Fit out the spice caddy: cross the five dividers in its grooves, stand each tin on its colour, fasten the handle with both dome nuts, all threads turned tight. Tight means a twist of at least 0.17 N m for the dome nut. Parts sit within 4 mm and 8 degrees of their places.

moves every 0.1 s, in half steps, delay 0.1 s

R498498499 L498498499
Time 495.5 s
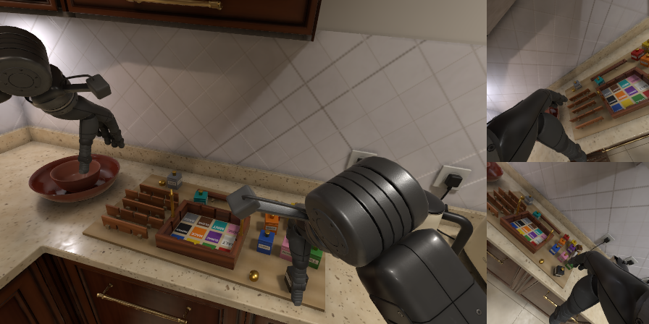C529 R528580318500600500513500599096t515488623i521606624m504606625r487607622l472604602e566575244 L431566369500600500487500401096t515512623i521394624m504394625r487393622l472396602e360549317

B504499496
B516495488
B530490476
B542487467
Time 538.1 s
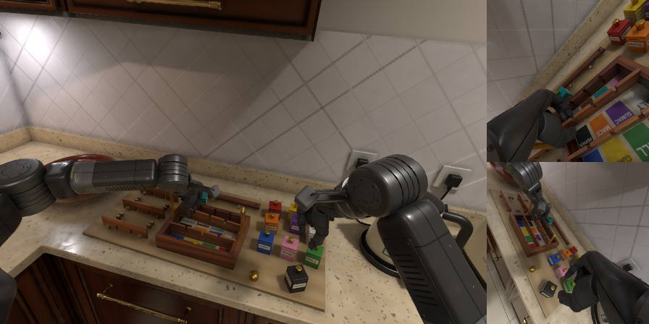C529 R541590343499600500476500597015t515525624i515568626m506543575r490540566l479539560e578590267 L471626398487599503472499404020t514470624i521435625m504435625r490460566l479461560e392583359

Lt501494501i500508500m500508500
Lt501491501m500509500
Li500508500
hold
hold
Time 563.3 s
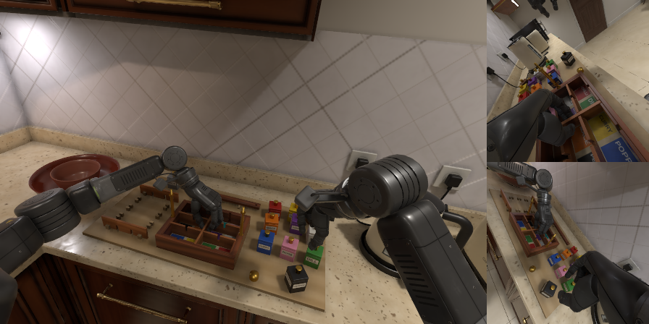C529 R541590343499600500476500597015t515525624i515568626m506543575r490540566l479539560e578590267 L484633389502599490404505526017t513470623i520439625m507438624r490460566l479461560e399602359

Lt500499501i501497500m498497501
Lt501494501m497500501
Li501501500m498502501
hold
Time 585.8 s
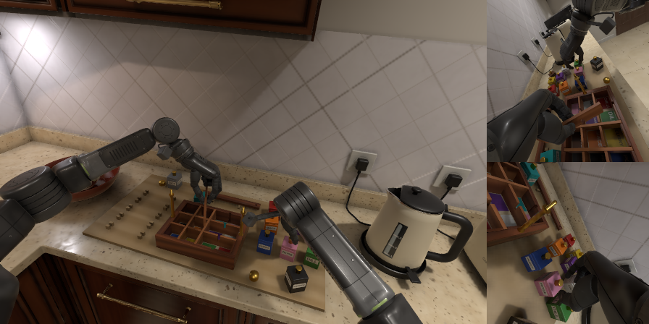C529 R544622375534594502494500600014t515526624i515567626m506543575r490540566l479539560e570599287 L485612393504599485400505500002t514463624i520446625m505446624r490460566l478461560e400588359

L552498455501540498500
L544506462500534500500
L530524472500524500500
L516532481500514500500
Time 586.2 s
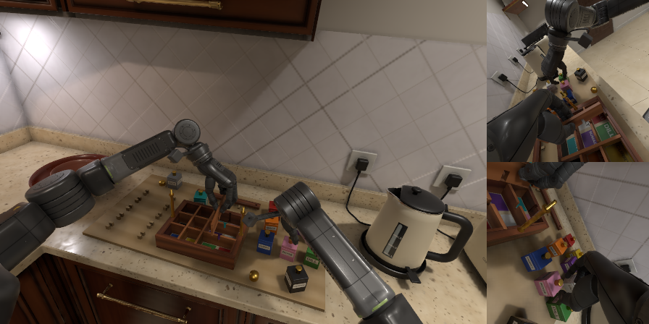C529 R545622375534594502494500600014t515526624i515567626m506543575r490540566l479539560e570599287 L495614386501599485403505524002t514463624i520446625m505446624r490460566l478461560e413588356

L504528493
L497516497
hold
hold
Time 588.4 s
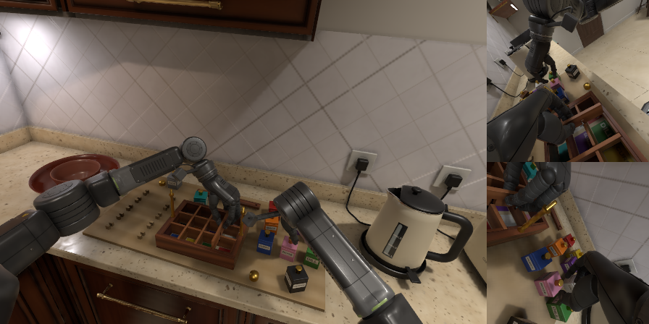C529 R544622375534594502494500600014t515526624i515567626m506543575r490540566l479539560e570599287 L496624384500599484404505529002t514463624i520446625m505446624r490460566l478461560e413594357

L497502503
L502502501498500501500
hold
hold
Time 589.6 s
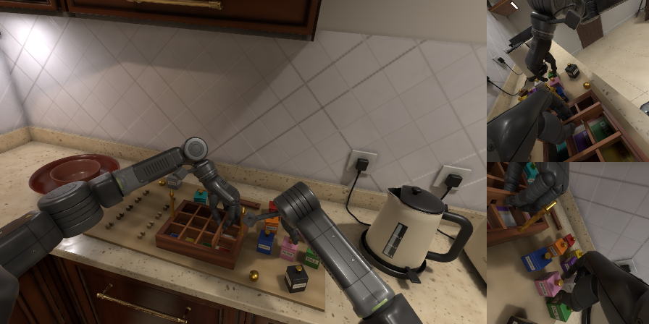C529 R544622375534594502494500600014t515526624i515567626m506543575r490540566l479539560e570599287 L496625385500598482404505529002t514463624i520446625m505446624r490460566l478461560e415594356

L496498499
hold
hold
L498506499
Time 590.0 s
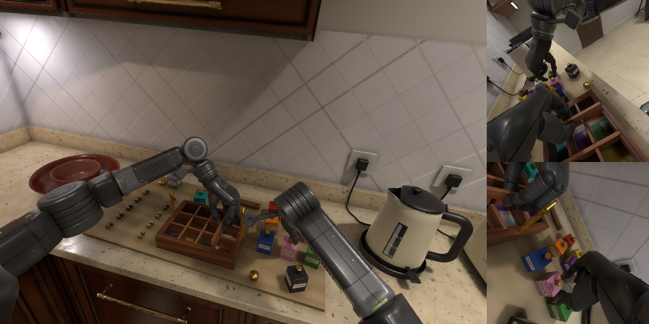C529 R544622375534594502494500600014t515526624i515567626m506543575r490540566l479539560e570599287 L496625385500598482404505529002t514463624i520446625m505446624r490460566l478461560e415594356

L497514497
L497516497
L496514499
L498516499
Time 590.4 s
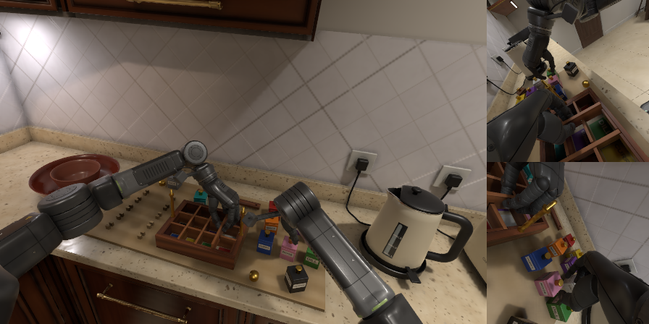C529 R544622375534594502494500600014t515526624i515567626m506543575r490540566l479539560e570599287 L496629385500598482404505529002t515463624i520446625m505446624r490460566l478461560e414596356

L497520497
L497520497
L496516499
L498508499
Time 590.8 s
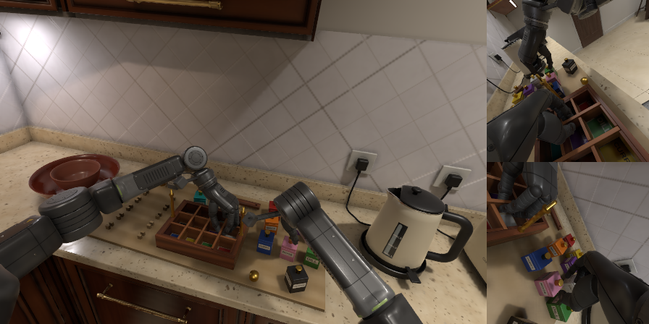C529 R544622375534594502494500600014t515526624i515567626m506543575r490540566l479539560e570599287 L496633385500598482404505529002t515463624i520446625m505446624r490460566l478461560e414598356

hold
hold
Lt498510499i499492500m501491499
Lt498515499
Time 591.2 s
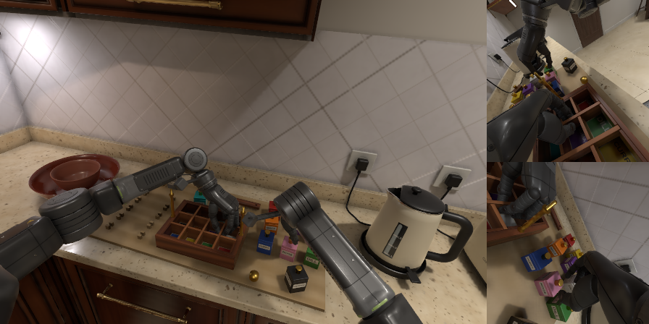C529 R544622375534594502494500600014t515526624i515567626m506543575r490540566l479539560e570599287 L496633385500598482404505529004t515464623i520445625m505445624r490460566l478461560e414598356

Lt498518498i498492500m501491499
Lt499505501i500492500m500493501
Lt500496501i501496500m499497501
Lt501493502i502498500m498499502
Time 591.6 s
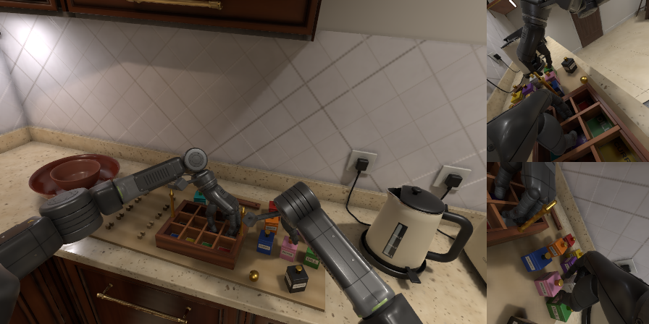C529 R544622375534594502494500600014t515526624i515567626m506543575r490540566l479539560e570599287 L496633385500598482404505529027t512476623i519434625m506434624r490460566l478461560e414598356

Lt501495501i501501500
Lm499501501
hold
Lt500499500
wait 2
R498508501t500504500i500494500 L498476499t502499500i503498501m502500500
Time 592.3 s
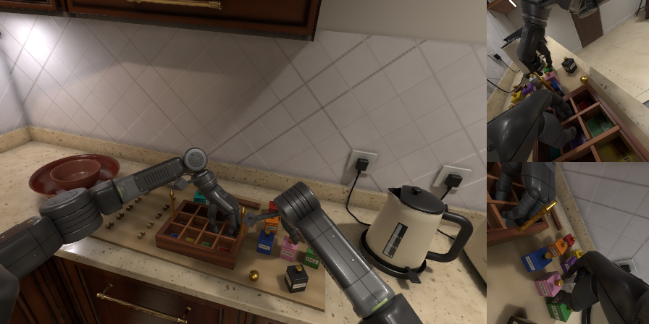C529 R544622375534594502494500600014t515526624i515567626m506543575r490540566l479539560e570599287 L496633385500598482404505529021t513471624i521435625m504435625r490460566l478461560e414598356

R498520501 L494452502500498500500t502495499i503500500m502503499r500500499l501500499
R498522501t500504500i500494500 L483438523504490499500t501500500i503500500m502501500r500500499l501500500
R498514499t500504500i501494500 L469442547506480500500i501501500r499500500
Ri501494500 L455456574511470501500i500501500r500500501
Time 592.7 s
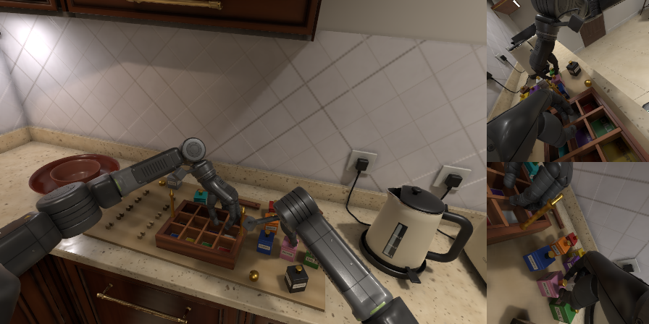C529 R545626375534594502494500600006t515531624i516561626m506543575r490540566l479539560e570601286 L493623390501599484403504523019t515469624i524435625m506436625r490460566l479461560e413593357

Rt500503500i501493499 L450472584511464501500
Rt500504500i500498499 L445482591513462503500e479474506
Rt500503499i501494498m500500499 L447484590511462503500e490472501
Rt501508498i502489497m500500497r500500498l500500498 L449482590514462505500e499470498
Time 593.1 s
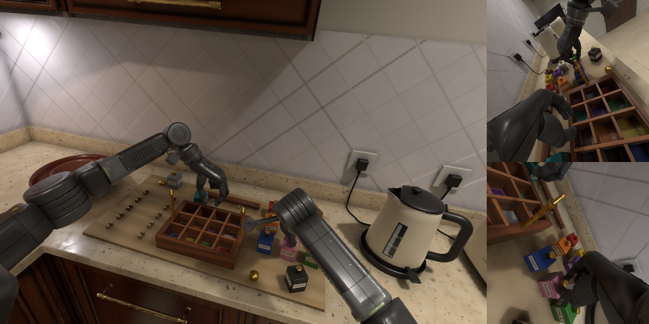C529 R544626376534594502494500600003t515532625i516558626m506543575r490540566l479539560e570601286 L483619408502600492400502497020t514471624i524436625m506436625r490460567l479461560e409587357

R497496497t502513496i503484495r500500497l501500497 L451484583512466505500
R498476499t501514495m500500497 L461486566509472504500
R496450501t501515495i502485494m500500497r500500497l501501497 L472490544507480502500
R490418511i502486495m500500497r500500497 L485494521
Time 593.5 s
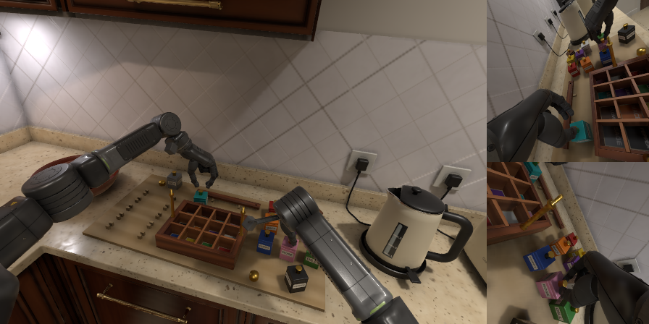C529 R545622376534594502493500600001t515533624i517556626m506544571r490540563l479539556e570600287 L476616423500600498403500477020t514471624i523436625m506436625r490460567l479461560e412583356

R482404525500498500500m500500497l500500498 L491496506502496501500
R462414553500496500500m500500497r500500497l500500498e459452563
R445442574500494500500
R425466577499492498500m500500497r500501497l500501498
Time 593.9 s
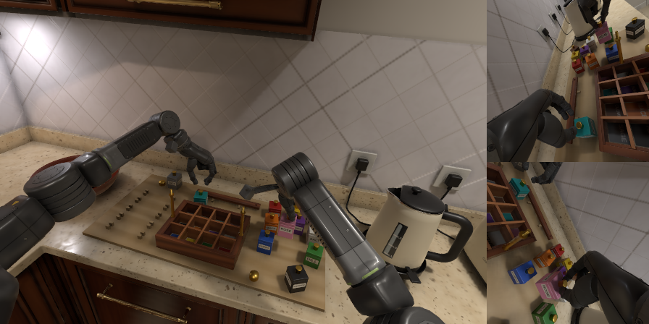C529 R537606387533594503490500600001t515533624i517555626m506544567r490540559l479540554e562591298 L475616424499600499403499475020t514471624i523436625m506436625r490460567l479461560e413582356

R410474567501492498500
R396480546502492499500m500500497r500501498l500501498
R391488525502494499500
R388500507502494499500e451492535
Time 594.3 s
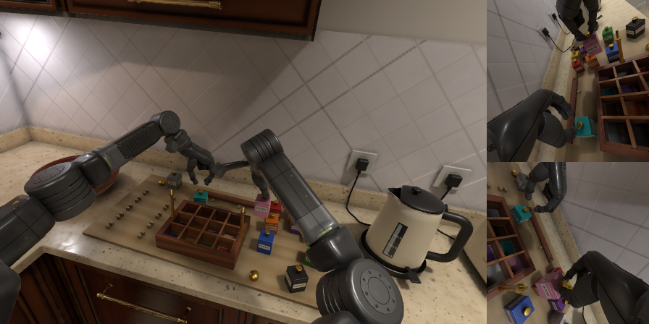C529 R519603396534594504486500599001t515533624i517555626m506544564r490541557l478541552e548587311 L475616424499600499403499475020t514471624i523436625m506436625r490460567l479461560e413582356

R400512495502494499500t502515496m500501499r500501499l500501499
R434526493
R472536495
R497528497t503515495r499501499
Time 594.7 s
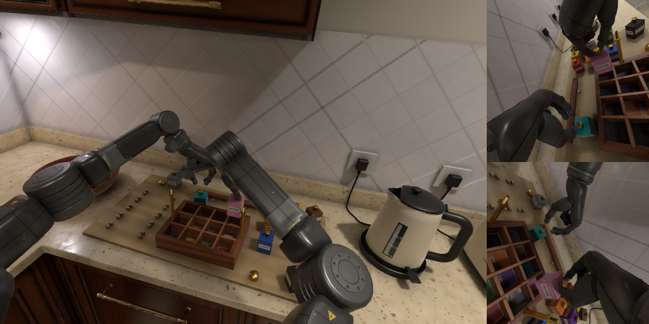C529 R504608396534594506483500599002t515533624i517556626m506545563r490542556l478542551e543589315 L474616424500600499403499475020t514471624i523436625m506436625r490460567l479461560e413582356

hold
hold
hold
hold
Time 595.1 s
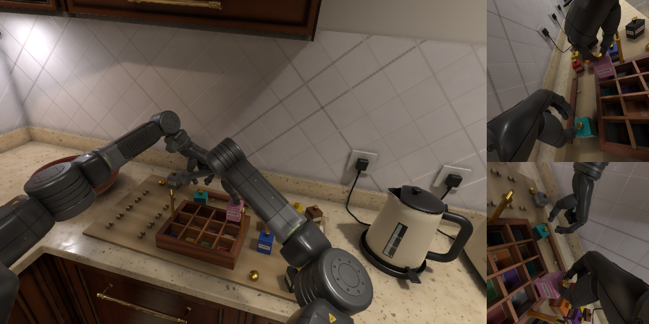C529 R505610396534594506483500599002t516533624i517556626m506545563r490543556l478542551e544590315 L475616424500600499403499475020t514471624i523436625m506436625r490460567l479461560e413582356

hold
hold
L500498494
L500498492
hold
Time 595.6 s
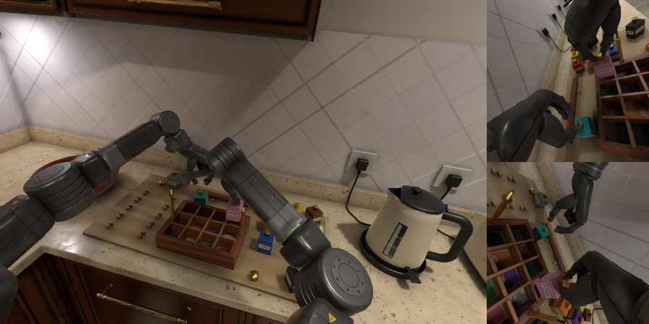C529 R505610396534594506483500599002t516533624i517556626m506545563r490543556l478542551e544590315 L475616424500600499403499475020t514471624i523436625m506436625r490460567l479461560e412582356

hold
hold
Lt500501501i500498501
Lt500510502i499488503m499507494
Lt500524502i497477502m499519476
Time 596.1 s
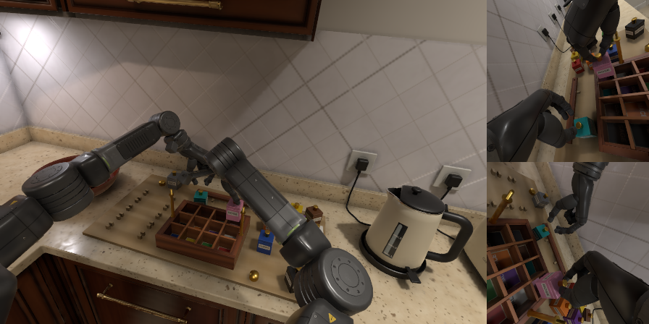C529 R505610396534594506483500599002t516533624i517556626m506545563r490543556l478542551e544590315 L475616424500600499403499475021t514471625i524434626m506436625r490460567l479461560e412583356

Lt501532500i495467499m499518462
Lt501531497i493471496m501510461
L497498497t501520496m501503474
Lm501500488
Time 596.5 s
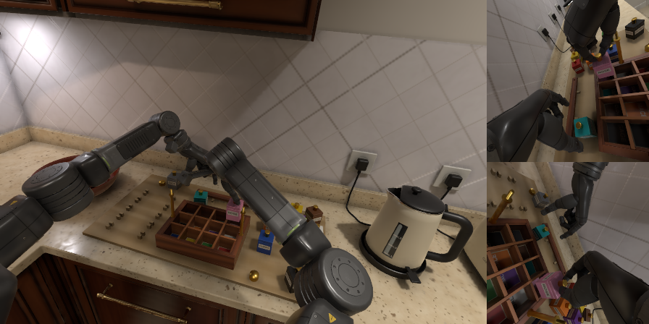C529 R505610396534594506483500599002t516533624i517556626m506545563r490543556l478542551e544590315 L475616424500600499403499475063t515506625i517399625m506456583r490460567l479461560e412583356

Lt500504499i499498499m500501495
hold
Lt500492501i500507501
R499504498505500495500 Lt500486501i500512501m500500499
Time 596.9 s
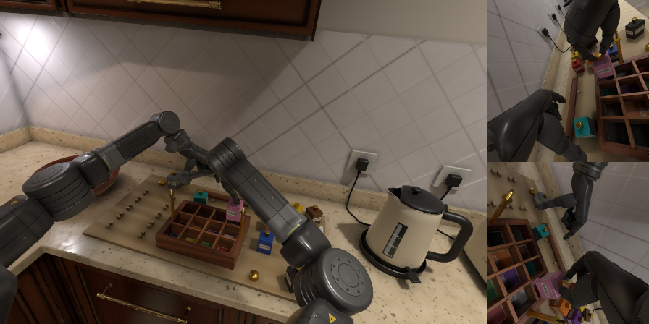C529 R505610396534594506483500599002t516533624i517556626m506545563r490543556l478542551e544590315 L475616424500600499403499475071t515512623i516395624m506457575r490460567l479461560e412583356

R499512496510500491500 Lt500488501i500516501
R499516496512498491500 Lt499488500i499514500
R497514497509498494500 Lt499487500i499514500
R495512497 Lt500487500i500513500
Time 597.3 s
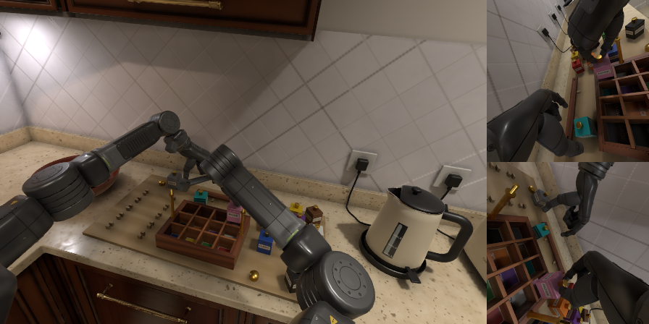C529 R505612396538592512482494598002t516533624i517556626m506545563r490543556l478542551e545592314 L475616424500600499403499475046t515496624i515414625m506456574r490460567l479461560e412583356

R495508495 Lt500488500i500513500
R497506497499500502500 Lt500490500i500511500
R501510498498500507500 Lt500491500i500504500
R507510502495502512500t503515495 Lt500492500i500504500
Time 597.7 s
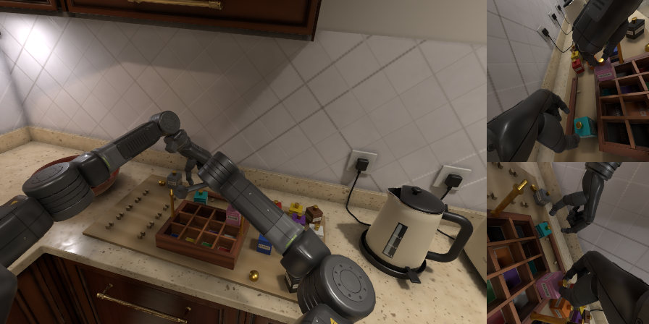C529 R504615395538592512482494598002t516533624i517556626m506545563r490543556l478542551e546594313 L475616424500600499403499475024t515481624i515429625m506457574r490460567l479461560e412583356

R509510504493500512500 Lt501499500i501504500r500500499l500500499
R507506502494500510500 Lt501500500i500501500
Lt501499500i500501500
Lt500492499i500505499m500500499r500500499
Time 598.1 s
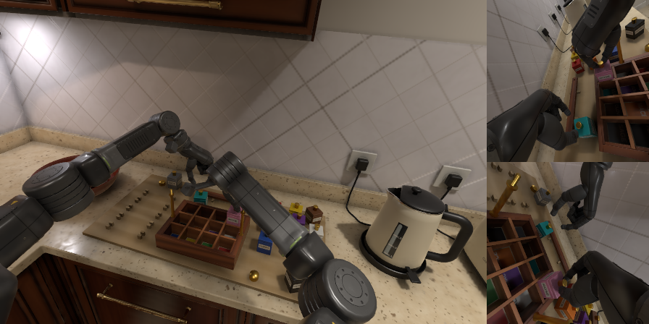C529 R506617396531595508483497599002t517533624i517556626m506545563r490543556l478542551e546595313 L475616424500600499403499475019t515478624i516431625m506457574r490460566l479461559e412583356

Lt500499500i499500500m500500501r500500501l500500501
Lt500495499i500505499m500500499r500499500l500499500
R499504498 Lt500502500i500498500m500500501r500500501l500500501
R499522498
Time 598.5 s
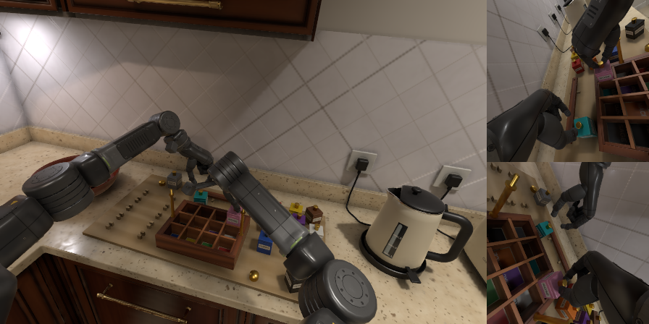C529 R506617396531595508483497599002t517533624i517556626m506545563r490543556l478542551e546595313 L475616424500600499403499475013t515473624i515434625m506457574r490460566l479461559e412583356

R499534498
R498534499
R499520498
hold
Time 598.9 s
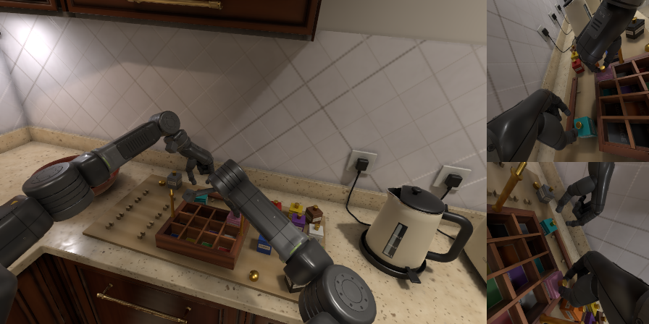C529 R506623396531595508483497599002t517533624i517556626m506545563r490543556l478542551e547599312 L475616424500600499403499475016t515475624i516432625m506457574r490460566l479461560e412583356

R499500496
hold
hold
Rt502512496i501489496 L497510495t500499500
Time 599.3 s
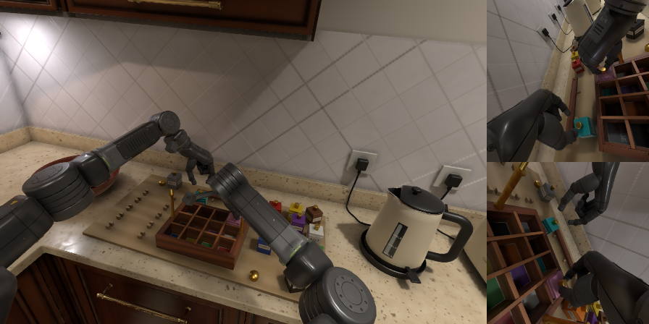C529 R506624396531595509483497599001t517534624i517556626m506545563r490543556l478542551e547599312 L475616424500600499403499475016t515475624i516432625m506457574r490460566l479461560e412583356

R498496499t501505499i500496499 L496522493500496500500t500498500i500501500r500500499l500500499
R498494499t500499500i500501500 L496528493t500493499i500505499m500500498r500499498l500500498
R498490499i500501500 L498522494t499500500i500499500m500499500r499500500l501500500
R499474498t500498500i500501500 L499512496t500496499i500503499m500500499r500500499l501500500
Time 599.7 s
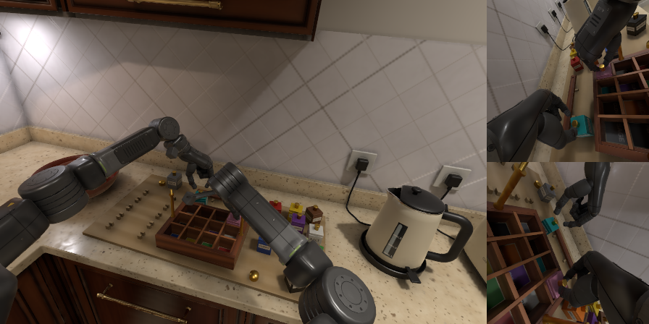C529 R506623396531595508483497599004t517532625i517558626m506545563r490543556l478542551e547599312 L475621423500600499404499474010t515471624i516434624m506457573r490460565l479461559e407586357

R504456499t500498500i500502500 Lt500503501i499498501m500500501r500500501l500500501
R525438500498498507500t500495500i500506500m500500501r500500501l500500501 Lt501498500i500502500
R550432503496496516500t499493500i499510499m500500502r500500503l500498504e519468487 Lt501493499i501506499m500500498r500500498l500500498
R582458505493494527500t499496500m500499507r500499504l500499503 Lt500502500i500500501m500500501r500500501l501500500
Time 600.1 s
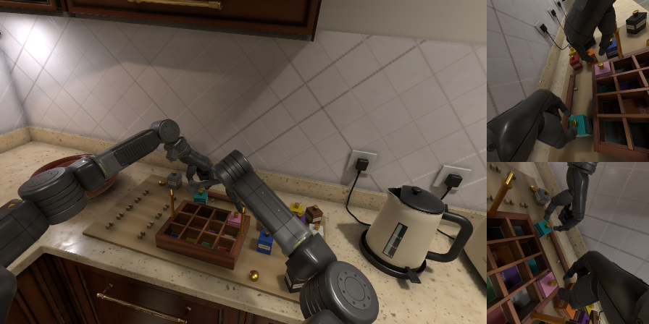C529 R510613397527596507482498598011t517527625i517563626m506545564r490542557l478542552e548594312 L474622423500600499404499474009t516470624i516435625m506457574r490460565l478461559e407587358

R601494509490492534500m500499505r500498507l501499504 Li499498501m500500501r500500501
R608524509488492534500t499501500i499501500m500499504r500499504 Lt499506501i499496501l500500501
R600536509492492531500m500500502r500501504l501498504
R564540506495494520500m500500502r500500502
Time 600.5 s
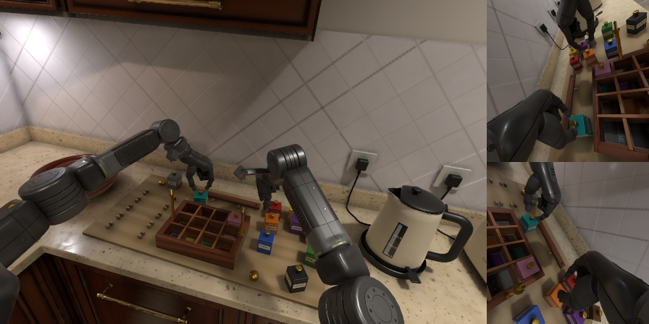C529 R530616399504600501477500597014t516526625i516568625m506543569r490541563l478540556e555597306 L475622423499600499404499474014t515474624i515433625m506457574r490460566l479461560e407587358

R529540501498498509500m500500502r500500502l501499503
R501524498m500500502
Rm500500502r500499501
R496498499500500500500m500500502r500499501l500500501
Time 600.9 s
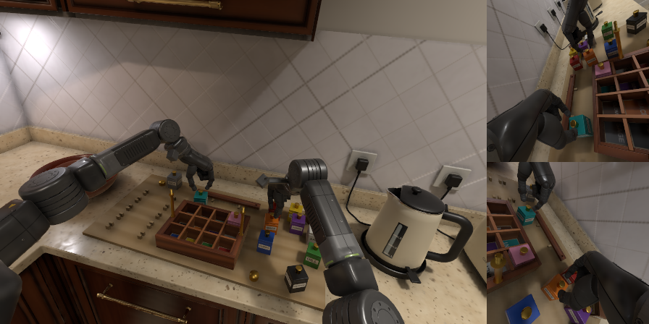C529 R534621399500600500476500597014t515526625i516568626m506543572r490541565l479539559e556601305 L475622423499600499404499474014t515474624i515433625m506457574r490460566l479461560e407587358

Rm500500502
R498496499
L497506497t500495500i500505500
L495516497
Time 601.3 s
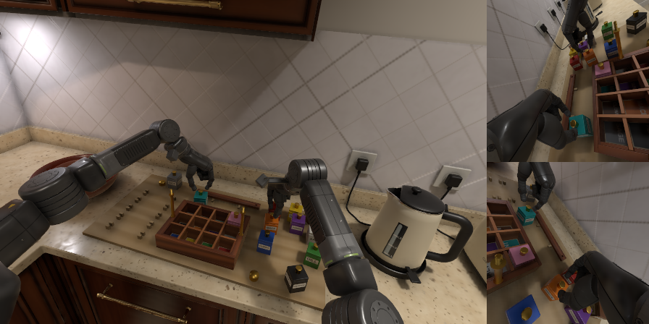C529 R534621399500600500476500597014t515526625i516568626m506543573r490540566l479539560e556600305 L475622423499600499403499474013t515473624i515434625m506457574r490460566l479461560e407587358

L496522499t500495500i500505500
L498518499t500496500i500505500
L499512496t500496500i500505500
Lt500496500i501506500
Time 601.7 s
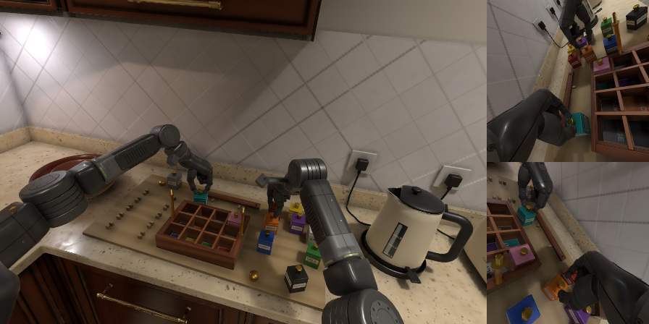C529 R534621399500600500476500597014t515526625i516568626m506543573r490540566l479539560e556600305 L475626423500600499404499474005t515468625i515440626m506457574r490460566l479461560e406590358

Lt500500499i501506500
Lt501496499i501505499m500500499r500500499
Lt501490497i502510496m500500497r500500497l500499498
Lt501484495i502514494l501500497
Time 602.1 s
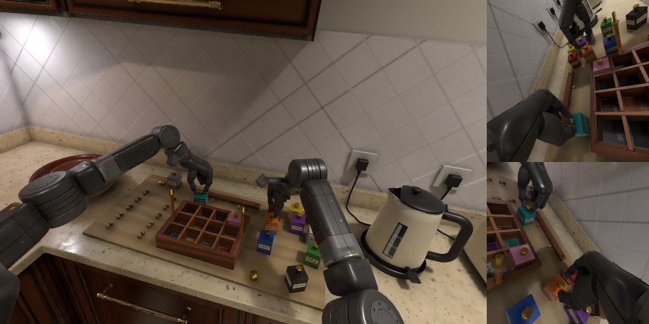C529 R534621399500600500476500597014t515526625i516568626m506543573r490540566l479539560e556600305 L475626423500600499404500474003t515467624i516442626m506457573r490460565l478461559e406590358

L495488497m500500497r500500497l501499497
L495466497t501484495m500500497r500500497l501499498
L507446494502502499500t501488497i502511496m500500497r500500497l501500498
L525440491502504499500t501492498i501507498m500500497r500500497l500500498
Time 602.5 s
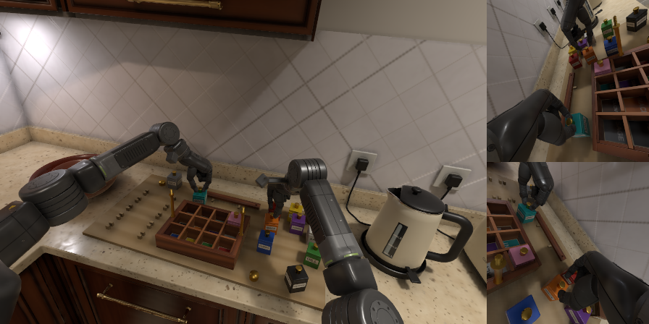C529 R533621399500600500476500597014t515526625i516568626m506543573r490540566l479539560e556600305 L475620423500600500403500474002t515466624i516443625m506456569r490460561l479460555e408587357

L534444489500506500500t501491497i501509497m500500497r500500497l500500498
L526462487t502489497i502510497m500500497l500500498
Lt502487496i502512495m500500497r500499497l500499498
Lt502486496i502514495m500500497l500499498
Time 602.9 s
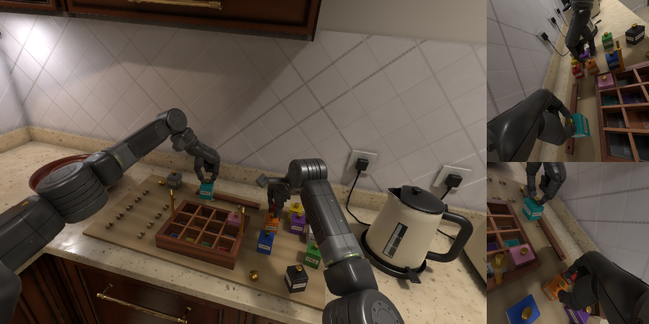C529 R534621399499600500476500597014t515526625i516568626m506543573r490540566l479539560e556600305 L481614422500600499403499477002t515466624i516442626m506456566r491460558l479460553e422579352

Lm500500497
Lm500499498r499499499l500499499
Lm500499498l500499499
Lr499499499
